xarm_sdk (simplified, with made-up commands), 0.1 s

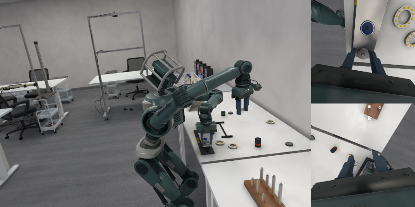R 499 -245 328, 1 1 -100, -57 -82 -1, 49. L 312 -121 78, 0 0 -100, 98 20 0, 38. Base. Camera 439 -1316 747, -31 89 -32, 95 29 -11
right.set_servo_cartesian([499.3, -245.0, 328.3, -179.4, 0.0, -34.8])
right.set_gripper_position(375)
left.set_servo_cartesian([312.2, -121.0, 78.4, -179.8, -0.1, 101.8])
left.set_gripper_position(295)
base.move(0.0, 0.0, 0.0)

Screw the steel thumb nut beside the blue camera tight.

left.set_servo_cartesian([312.2, -120.9, 78.5, -179.8, -0.1, 126.3])
